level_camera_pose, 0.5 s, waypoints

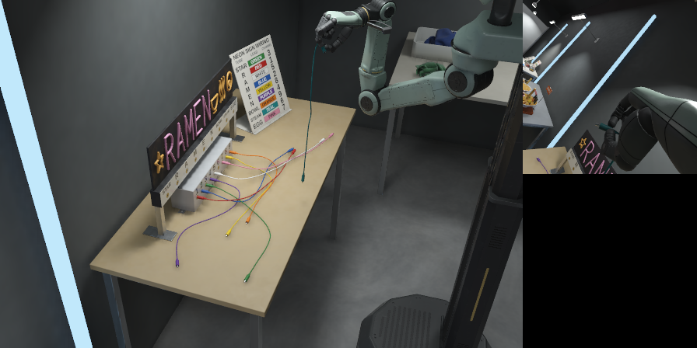R 198 792 1803, -60 76 -27, -68 -66 -33, 0, tips 22 45 128, 25 69 131, 8 54 76, -13 52 68. Base. Camera 2305, 0 59 81, 100 0 0
R549698701440576473432434467000t500500500i500500500m500500500r500500500 B500500500

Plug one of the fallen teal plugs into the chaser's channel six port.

R550698701t500506497i501495497m500499500r500499500 B479499573
